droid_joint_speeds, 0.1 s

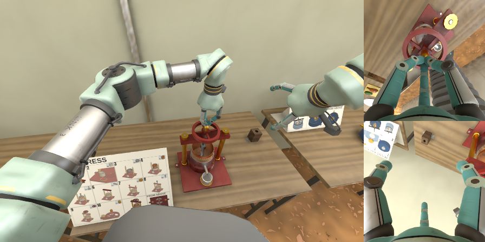R joints 102 61 -84 130 -152 111 123, 514 -306 438, 65 -12 -75, 7 99 -11, 140, tips 0 -78 147, 68 39 147, -68 39 147. L joints 94 1 -89 70 -124 112 -63, 541 -56 323, 1 0 -100, -9 -100 0, 0, tips 0 8 148, 7 -4 148, -7 -4 148. Torso joints 499. Base. Head 6 44. Camera 109 5 738, 72 7 -70, 10 -100 0

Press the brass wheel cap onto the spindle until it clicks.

[0.00, 0.00, 0.00, 0.00, 0.00, 0.00, 0.00, 0.01, 0.000, 0.000, 0.000, 0.000, 0.000, 0.000, 0.000, 0.000, 0.000, -0.07, 0.00, -0.02, 0.01, -0.03, -0.06, 0.04, 1.00, 0.000, -0.014, -0.002, -0.014, 0.012, -0.002, 0.009, 0.004, -0.003, 0.000, 0.000, 0.000, 0.00, 0.00, 0.00]
